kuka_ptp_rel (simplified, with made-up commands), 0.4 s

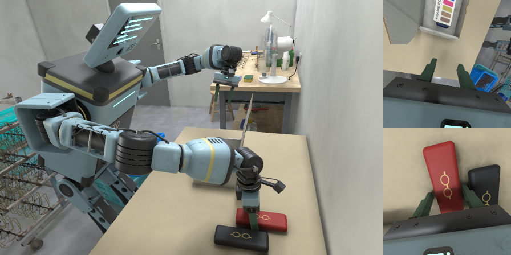R joints 114 21 -113 55 98 -65 33, 672 -219 842, 14 -1 -99, 1 -100 1, 70. L joints 117 45 -76 88 108 -105 -42, 511 246 1058, -18 -20 -96, -98 1 18, 50. Torso joints 423. Base. Camera 663 -791 1452, -26 86 -45, 97 25 -8

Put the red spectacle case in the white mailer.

R: PTP_REL {A1 -0.02, A2 -0.06, A3 0.03, A4 -0.02, A5 -0.04, A6 -0.05, A7 0.03}
R: GRIP(54.4)
L: PTP_REL {A1 -0.02, A2 0.14, A3 0.04, A4 0.11, A5 0.03, A6 -0.02, A7 -0.02}
